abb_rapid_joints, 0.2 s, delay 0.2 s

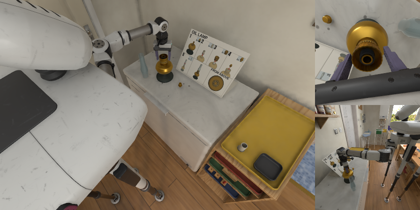R joints -64 105 94 85 75 87 -49, 776 201 173, 0 0 -100, -47 88 0, 71. Torso joints 687. Base. Camera 131 -335 818, 40 42 -82, 62 -78 -9
MoveAbsJ [-63.5,104.7,94.4,85.2,75.0,86.9,-49.0], vmax, fine, tool0;
g_MoveTo 70.6;
Set_torso [686.5];
Set_base [0.0,0.0,0.0];

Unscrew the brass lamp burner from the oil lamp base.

MoveAbsJ [-63.6,102.1,91.6,85.1,77.7,89.4,-1.2], vmax, fine, tool0;
